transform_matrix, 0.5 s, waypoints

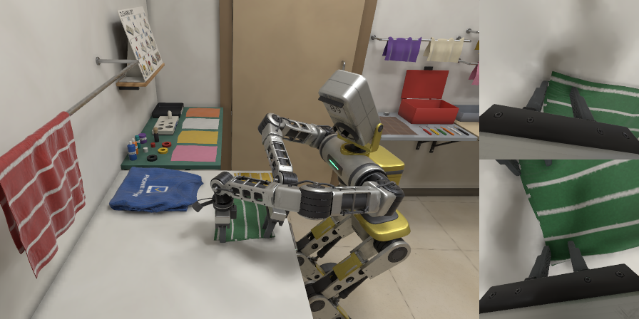R 393 122 796, 24 -3 -97, -15 -99 0, 34. L 546 112 794, 0 -2 -100, -15 -99 2, 44. Base. Camera 650 915 1526, -17 -86 -48, -98 18 2
right matrix: 0.958 -0.150 0.243 0.393 -0.146 -0.989 -0.034 0.122 0.245 -0.003 -0.969 0.796; gripper: 0.034
left matrix: 0.989 -0.149 0.004 0.546 -0.149 -0.989 -0.021 0.112 0.007 0.020 -1.000 0.794; gripper: 0.044
base: 0.000 0.000 0.000

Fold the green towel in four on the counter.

right matrix: 0.961 -0.151 0.233 0.393 -0.146 -0.989 -0.037 0.121 0.236 0.002 -0.972 0.792; gripper: 0.028
left matrix: 0.989 -0.149 -0.002 0.545 -0.149 -0.989 -0.015 0.109 0.000 0.015 -1.000 0.791; gripper: 0.036
